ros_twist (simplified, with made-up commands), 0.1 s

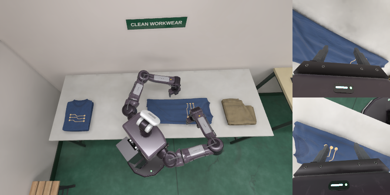R 488 -115 148, 6 -1 -100, -96 26 -6, 77. L 567 197 149, 6 -1 -100, 96 -27 6, 78. Base. Camera -60 -211 1554, 25 36 -90, 77 -64 -4

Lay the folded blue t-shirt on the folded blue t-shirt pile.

right_twist: {linear: {x: -0.047, y: 0.153, z: -0.043}, angular: {x: 0.01, y: 0.09, z: -0.39}}
right_gripper: {position: 0.077}
left_twist: {linear: {x: 0.031, y: -0.080, z: -0.044}, angular: {x: 0.00, y: 0.05, z: -0.40}}
left_gripper: {position: 0.079}
cmd_vel: {linear: {x: 0.000, y: 0.000}, angular: {z: 0.00}}
